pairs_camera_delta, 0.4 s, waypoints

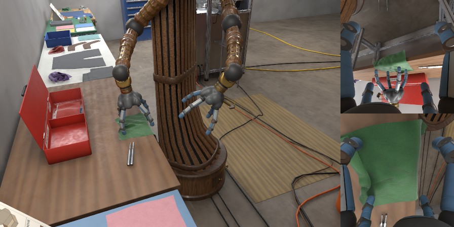R -185 36 1369, 19 82 54, 84 14 -52, 189, tips 0 -104 179, 105 0 179, 0 105 179, -105 1 178. L 130 10 1266, -54 69 49, 50 73 -48, 195, tips 0 109 179, 110 0 179, 0 -110 179, -110 0 179. Base. Camera 1599, -3 -86 -51

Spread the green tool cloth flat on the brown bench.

R: position x=-15 y=+4 z=-3 rotation rx=+0.0 ry=+0.2 rz=-0.8 grip=+1 thumb thumb_x=+0 thumb_y=-1 thumb_z=+0 index index_x=+0 index_y=+0 index_z=+0 middle middle_x=+0 middle_y=+0 middle_z=+0 ring ring_x=+0 ring_y=-2 ring_z=+1 | L: position x=+0 y=+0 z=+0 thumb thumb_x=+0 thumb_y=+0 thumb_z=+0 index index_x=+0 index_y=+0 index_z=+0 middle middle_x=+0 middle_y=+0 middle_z=+0 ring ring_x=+0 ring_y=+0 ring_z=+0 | base forward=+0 left=+0 turn_left=+0.0
